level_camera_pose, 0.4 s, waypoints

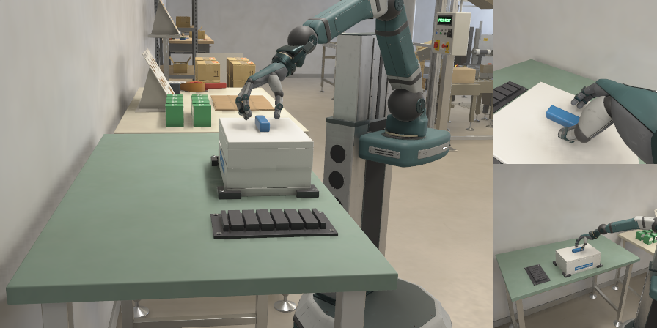R 44 231 1357, 4 86 -50, -99 -3 -13, 55, tips 15 13 125, 21 81 125, 4 86 125. Base. Camera 393, 0 26 97, 100 -2 0
R511558589504586450401497487055t500500500i500500500m500500500 B500500500

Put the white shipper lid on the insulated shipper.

R522542600504586450401497488070t500491500i500508500m500504500
